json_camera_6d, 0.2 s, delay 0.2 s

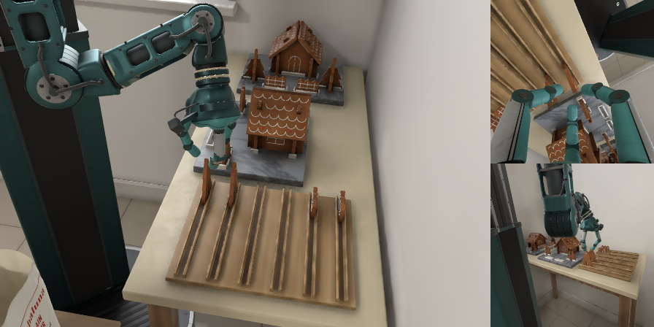R -70 -21 881, -11 71 69, -34 -68 65, 36, tips 0 -27 152, 22 13 152, -23 13 153. Base. Camera 658, 5 -78 -62
{"arm": {"position": [-0.070, -0.021, 0.881], "rotation": [-0.933, 0.164, -0.321, -0.342, -0.681, 0.647], "gripper": 0.036, "thumb": [0.000, -0.027, 0.152], "index": [0.022, 0.013, 0.152], "middle": [-0.023, 0.013, 0.153]}, "base": [0.000, 0.000, 0.000]}

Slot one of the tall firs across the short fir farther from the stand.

{"arm": {"position": [-0.070, -0.012, 0.888], "rotation": [-0.933, 0.163, -0.321, -0.342, -0.678, 0.651], "gripper": 0.029, "thumb": [0.000, -0.022, 0.152], "index": [0.019, 0.011, 0.152], "middle": [-0.018, 0.010, 0.153]}, "base": [0.000, 0.000, 0.000]}
